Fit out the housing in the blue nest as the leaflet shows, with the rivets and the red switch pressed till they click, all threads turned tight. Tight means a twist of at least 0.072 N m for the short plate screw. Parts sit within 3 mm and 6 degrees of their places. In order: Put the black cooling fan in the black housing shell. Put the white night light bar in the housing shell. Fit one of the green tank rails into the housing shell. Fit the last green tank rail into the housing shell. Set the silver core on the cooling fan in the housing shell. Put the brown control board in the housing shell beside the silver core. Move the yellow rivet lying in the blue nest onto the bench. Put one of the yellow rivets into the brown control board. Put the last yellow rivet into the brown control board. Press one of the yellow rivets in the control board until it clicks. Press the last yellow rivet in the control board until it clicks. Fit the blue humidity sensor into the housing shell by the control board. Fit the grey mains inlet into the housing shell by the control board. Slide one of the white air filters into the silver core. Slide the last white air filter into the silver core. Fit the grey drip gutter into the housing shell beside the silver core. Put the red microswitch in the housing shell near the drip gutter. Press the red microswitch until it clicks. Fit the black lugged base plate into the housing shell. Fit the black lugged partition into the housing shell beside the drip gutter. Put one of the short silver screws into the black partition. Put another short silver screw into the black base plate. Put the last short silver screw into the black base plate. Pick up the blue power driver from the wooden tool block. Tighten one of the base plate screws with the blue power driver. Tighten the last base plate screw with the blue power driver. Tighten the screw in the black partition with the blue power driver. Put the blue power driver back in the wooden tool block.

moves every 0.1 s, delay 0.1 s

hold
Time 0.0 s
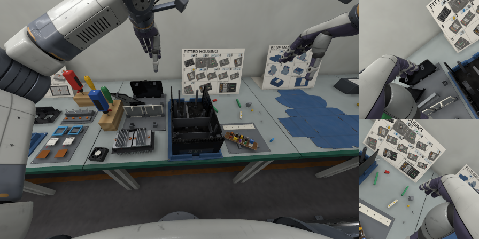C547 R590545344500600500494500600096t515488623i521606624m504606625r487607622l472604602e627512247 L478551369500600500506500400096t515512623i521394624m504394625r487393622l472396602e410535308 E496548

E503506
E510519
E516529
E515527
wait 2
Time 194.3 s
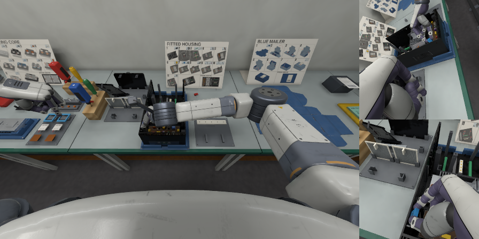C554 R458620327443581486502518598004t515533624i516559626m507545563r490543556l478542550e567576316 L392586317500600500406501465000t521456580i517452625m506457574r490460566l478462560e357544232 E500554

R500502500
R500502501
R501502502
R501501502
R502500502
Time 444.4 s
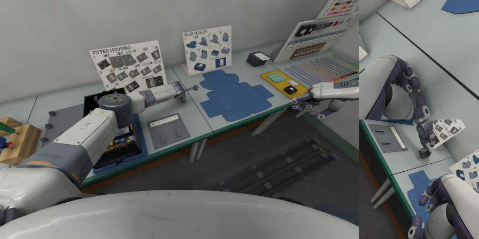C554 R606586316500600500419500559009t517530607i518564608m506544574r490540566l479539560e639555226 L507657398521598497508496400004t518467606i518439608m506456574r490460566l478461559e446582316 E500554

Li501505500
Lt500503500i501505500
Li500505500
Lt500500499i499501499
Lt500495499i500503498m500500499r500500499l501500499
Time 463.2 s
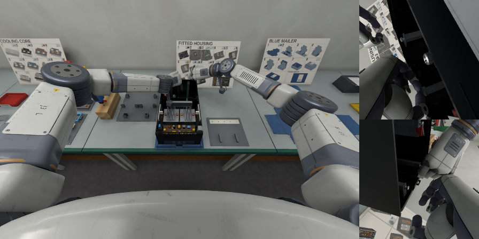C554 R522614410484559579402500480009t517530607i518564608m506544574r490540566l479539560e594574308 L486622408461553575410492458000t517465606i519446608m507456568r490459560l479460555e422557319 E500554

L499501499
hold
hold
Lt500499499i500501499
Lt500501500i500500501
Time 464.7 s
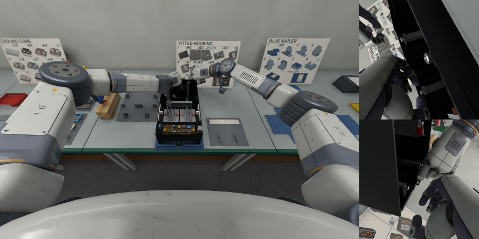C554 R522614410484559579402500480009t517530607i518564608m506544574r490540566l479539560e594574308 L485621408461553575410492458010t517471607i518435607m507456573r490459564l478460558e421557319 E500554

L500472499r500501501l501501501e497478499
L500474500r500501501e498480499
L501481500
hold
hold
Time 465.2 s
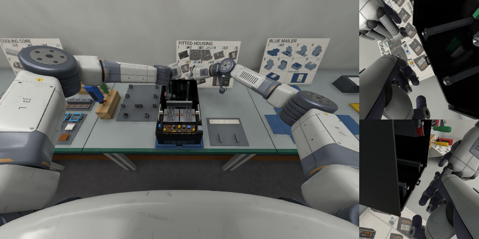C554 R522613410484559579402500480009t517530607i518564608m506544574r490540566l479539560e594574308 L485609408461553575410492458009t517470607i518435607m507457574r490460566l479461560e420547319 E500554

hold
Li500500501
Lt501503504i499496506m499500504r500500501
Lt501514513i499484515m499497520r500501514l500501504
Lt500528517i501469516m498477542r498489539l501499526
Lt499532512i503467508m498445544r496455553l497476546
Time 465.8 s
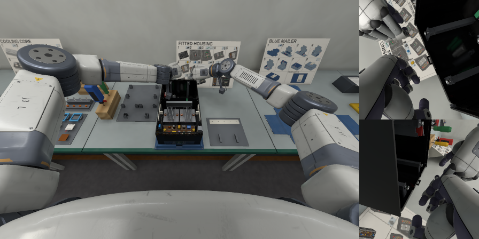C554 R522614410484559579402500480009t517530607i518564608m506544574r490540566l479539560e594574308 L485609407461553575410492458024t518479616i516423620m506456588r490462575l479462563e420547319 E500554

Lt500527504i504479501m499448528r496440539l492441538
Lt498514499m500463508r500451515l491441516
L500499500t498507499i502497500m500483500r501474500l497465498
Li501499500m500492499r501488498l501487495
Ll501493496
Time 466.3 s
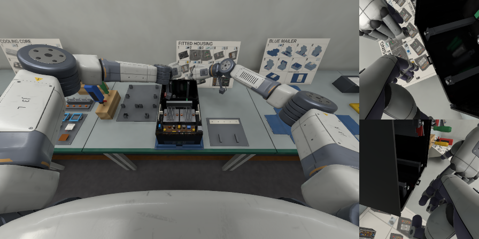C554 R522614410484559579402500480009t517530607i518564608m506544574r490540566l479539560e594574308 L485609407461553575410492458096t516512623i521394624m504395626r488397623l471402606e420547319 E500554

R501500498 L498500499t499492502i500505501m500505500r500504499l500504502
R508497491498501500500 L488498496499496498500t499484502i500512501m500512500r500511500l500510505
R517494481495502499500 L477495492498492497500i500514501m500512500r500511500l500511504
R527489471491503499500 L463492488496487495500i500511500m500512500r500512500l500509502
R533487463489503498500e538474479 L456490484494484494500i500509500m500511500r500511500e472488488
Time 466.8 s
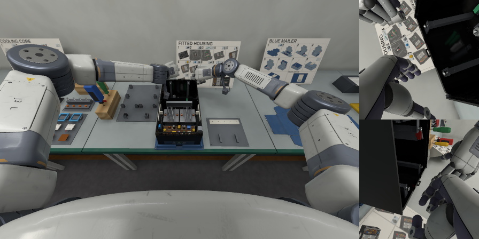C554 R527612404486562577402500482009t517530607i518564608m506544574r490540566l479539560e598572306 L479608405457555571412494452076t515498625i521408626m504406625r488405622l472410609e417546317 E500554

R537485459488503498500e540472475 L449490482493482493500i500504500m500505500r500504500e468489486
R538486458487503498500e537475472 L448489482494481493500t500498498i500503500m500504500r500504500e467489483
R539486458487504499500e534479470 L446490482494481493500t500503500m500501500e468491482
R539486458487504499500 L446489483494481493500t501492500i500507499m500505499e468491480
R539486458487504499500 L447490482494481492500t500497500i500501500m500501500e468492478
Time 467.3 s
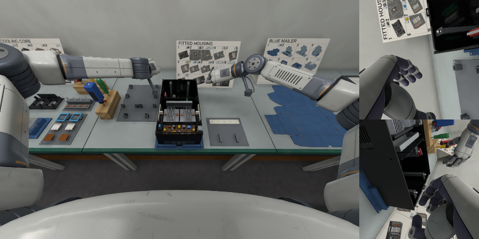C554 R545606384492577564401499488009t517530607i518564608m506544574r490540566l479539560e617559294 L454603396446568550431497428066t515496625i521415626m504415625r488415622l472413609e401541310 E500554

R539486457486503498500 L446489482495481492500t500499499e469494477
R539486458486503498500 L446490482495481492500t500500499i500499500m500500501e470494475
R539486458486504499500 L445490483496481491500i500499500m500499500e471496474
R539486459487504500500 L446490483497481491500t500498500e472499473
R540486458486504500500 L445489482498481491500e473500472
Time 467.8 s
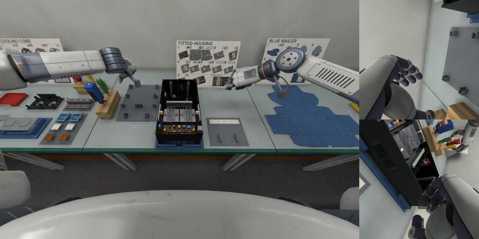C554 R565600362497589546400500495009t517530607i518564608m506544574r490540566l479539560e630553276 L426599386445579526457500410060t515491624i521416625m504416625r488415622l472413609e385539298 E500554

R539486458487503499500 L447490481498482491500e475500471
R539486459487504499500 L447490482498482491500e477501471
R539486458486504500500 L447490483498482491500m500501500e479502471
R539487459486504500500 L450491484498483492500e482502473
R540487458486503500500 L459492487499486493500
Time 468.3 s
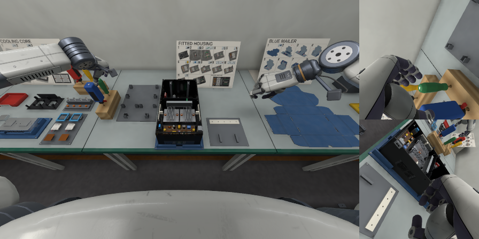C554 R584593341500597526400499502009t517530607i518564608m506544574r490540566l479539560e637551258 L400594377453588507487501401060t515491624i521416626m504415625r488415622l472413609e373539284 E500554

R540486459487503500500 L471494490499490495500
R539487460487503501500 L485497495500494498500
R536488463488503501500 L495499499
R529490470490503500500
R522492478492502500500 L500500500
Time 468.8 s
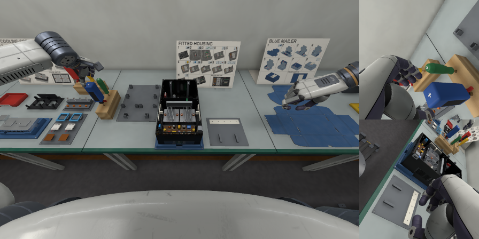C554 R602587320500600506400499508009t517530607i518564608m506544574r490540566l479539560e640551242 L390592373458591501500501400060t515491624i521416626m504416625r488415622l472413609e368540277 E500554

R511496488
hold
R500500500
hold
hold
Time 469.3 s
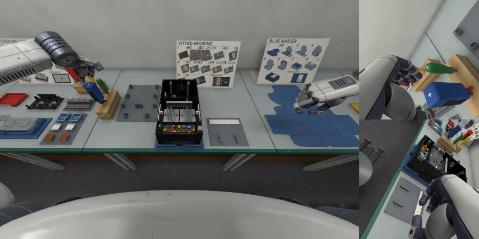C554 R606586315500600500400500509009t517530607i518564608m506544574r490540566l479539560e640552238 L390592373457590501499501400060t515491624i521416626m504416625r488415622l472413609e368540277 E500554

hold
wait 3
L499508501499501499500
L498517502
L498521501499501500500
L499519501
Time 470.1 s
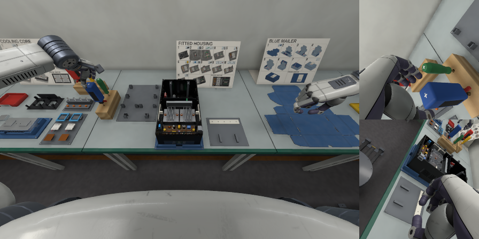C554 R606586315500600500400500509009t517530607i518564608m506544574r490540566l479539560e640552238 L389596373458591500499500400060t515491624i521416626m504416625r488415622l472413609e368541277 E500554

L500516500
L500516500
L500515499
L500514500
L500510500
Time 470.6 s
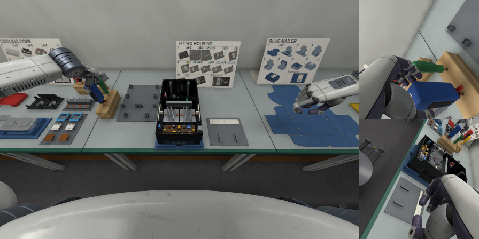C554 R606586315500600500400500509009t517530607i518564608m506544574r490540566l479539560e640552238 L389604373458591500498500400060t515491624i521416626m504416625r488415622l472413609e368544278 E500554

hold
hold
hold
Lt500495500i500505500m500505500r500505500l500507500
hold
Lt500495500i500505500m500505500r500505500l500506500
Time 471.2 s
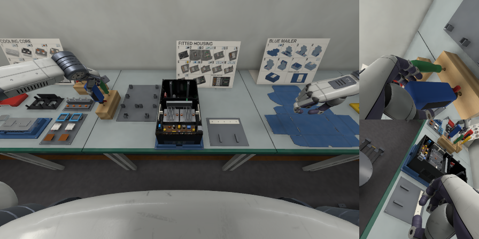C554 R606586315500600500400500509009t517530607i518564608m506544574r490540566l479539560e640552238 L389606373458591501498500400055t515488624i521418626m504419625r488418622l472418609e368545278 E500554

Lt500496500i500505500m500505500r500505500l500506500
Lt500496500i500505500m500505500r500505500l500506500
Lt500496500i500505500m500505500r500505500l500506500
Lt500496500i500506500m500505500r500505500l501506500
Lt500496500i500506500m500505500r500505500l501506500
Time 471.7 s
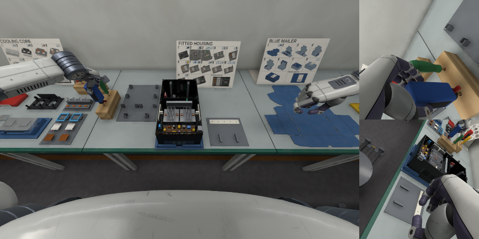C554 R606586315500600500400500509009t517530607i518564608m506544574r490540566l479539560e640552238 L389606373458591501498500400041t515482624i521426626m504426625r488426622l472427609e368545278 E500554

Lt500501500i500501500m500505500r500505500l500505500
Lt501487498i500506499m500502499r500505500l500501500
Lt502473494i500513497m500505498r500503499
Lt503462488i499518495m500507497r500505499
L500498500t502465488m500508497r500506498
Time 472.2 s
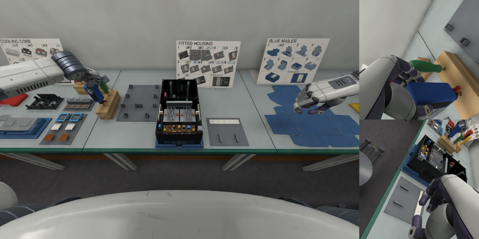C554 R606586315500600500400500509009t517530607i518564608m506544574r490540566l479539560e640552238 L389606373458591501498500400037t516480624i521429626m504429625r487429622l473432609e368545278 E500554

L500494500t502464488i499521494m500511497l500502500
L500487500e500494499
L500479500e500490498
L501471500r501505499
R501500499 L501463500
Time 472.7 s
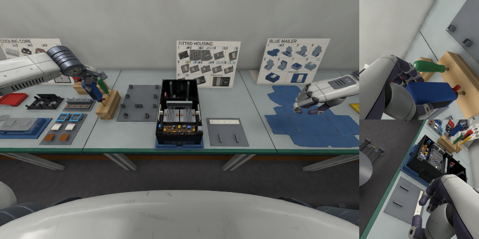C554 R606586315500600500400500509009t517530607i518564608m506544574r490540566l479539560e640552238 L389601373458591500498499400036t516480624i521429626m503429625r487430622l472433609e368543277 E500554

L501461501
L500466501
L500478500
L500489499t500464487
hold
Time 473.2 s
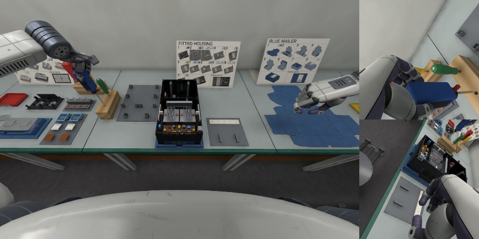C554 R607586315500600500400500509009t517530607i518564608m506544574r490540566l479539560e640552238 L389587373458591501498500400036t517480624i521428626m503429626r488430622l472433609e368539276 E500554

hold
hold
L501487500
L501474500
L503458501500501500500e504485501
L508454502500503500500e506482503
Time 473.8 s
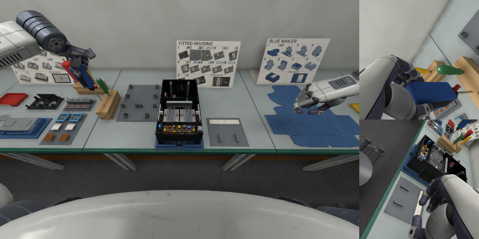C554 R607586315500600500400500509009t517530607i518564608m506544574r490540566l479539560e640552238 L389581373458591501498500400036t516479624i521428626m503429626r487430622l472433609e369538276 E500554

L522458506500509500500t499465487m501511496r500506498
L537471510500514500500
L546486513499518501500
L548494514500519501500
L549499514500520500500e514494518
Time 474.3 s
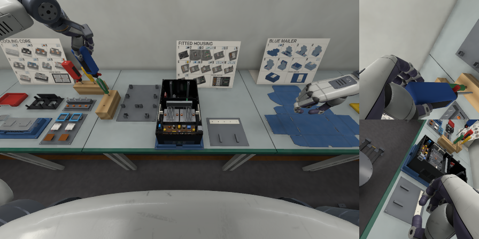C554 R607585315500600500400500509009t517530607i518564608m506544574r490540566l479539560e640552238 L404565378458591508478499403036t516480624i521429626m504429625r487430622l472433609e373531281 E500554

L549499514500520500500e515494518
L548498514500519500500e516496519
L548499513500519500500e517498520
L548499514500519500500e518499520
L548499514500519500500e520498520
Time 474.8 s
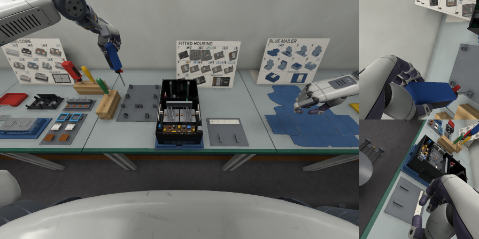C554 R607586315500600500400500509009t517530607i518564608m506544574r490540566l479539560e640552238 L428565385463591521447498415036t516480624i521429626m504429625r487430622l472433609e381529290 E500554

L549499514500520500500e522499521
L548498514500520500500e523501521
L548498514500520500500t499465488r501505499e525503522
L547499514500519500500e527504522
L548499514500519500500e530505522
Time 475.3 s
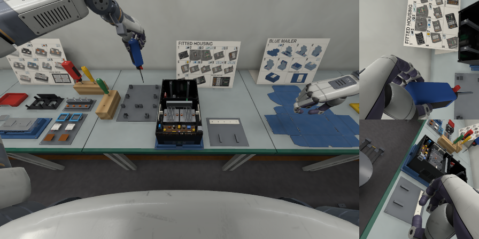C554 R607586315500600500400500509009t517530607i518564608m506544574r490540566l479539560e640552238 L453565393472591532422498438036t515480624i521429626m504429625r487430622l472433609e392529301 E500554

L548499514500519500500e532506521
L548499514500520500500e535507521
L547499514500519500500
L545501513501518500500
L540504512501517500500
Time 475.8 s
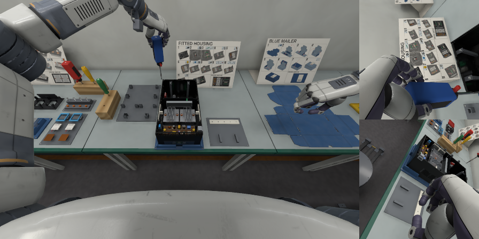C554 R606586315500600500400500509009t517530607i518564608m506544574r490540566l479539560e640552238 L477565400484591538406497467036t515480624i521429626m504429625r487429622l472433609e409532312 E500554

L526511508501511500500
L511517503500505500500
L501513500
hold
hold
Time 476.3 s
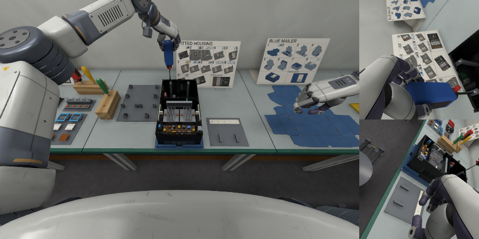C554 R607586315500600500400500509009t517530607i518564608m506544574r490540566l479539560e640552238 L486571403489591540402497480036t515480624i521429626m504429625r487429622l472433609e420538317 E500554

hold
hold
hold
L500501499
L500502498
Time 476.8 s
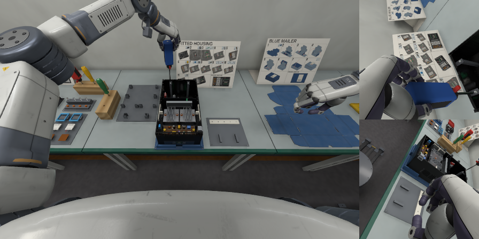C554 R606586315500600500400500509009t517530607i518564608m506544574r490540566l479539560e640552238 L486571403489591541402498480036t515480624i521429626m504429625r487429622l472433609e419538317 E500554

L501504498
L501503499
L501502499
L500500499
L500500499
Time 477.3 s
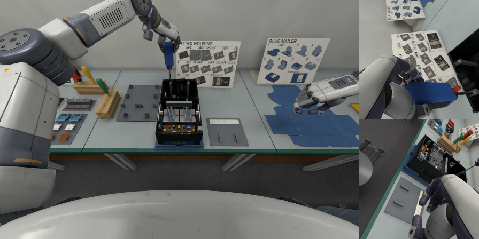C554 R607586315500600500400500509009t517530607i518564608m506544574r490540566l479539560e640552238 L487573403489591541402498480036t515480624i521429626m504429625r487429622l472433609e419539317 E500554

hold
L500500499
L500501499
L500502499
hold
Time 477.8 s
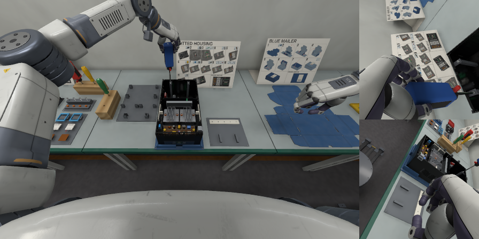C554 R607586315500600500400500509009t517530607i518564608m506544574r490540566l479539560e640552238 L486573403489591541402498480036t515480624i521429626m504429625r487429622l472433609e419539317 E500554

L500500500
L500500500
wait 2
L500502500e500496499
L500503500e499499499
L500504499e499500500
